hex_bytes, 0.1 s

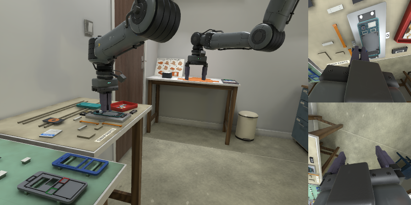R 238 103 1045, 0 100 0, 97 0 25, 94. L -193 212 739, 0 100 0, 66 0 75, 9. Base. Camera 268, 1 24 97, 100 -4 0

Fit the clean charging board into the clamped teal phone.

8008008008008008000007AE8A581A8047FA679FFF800800800
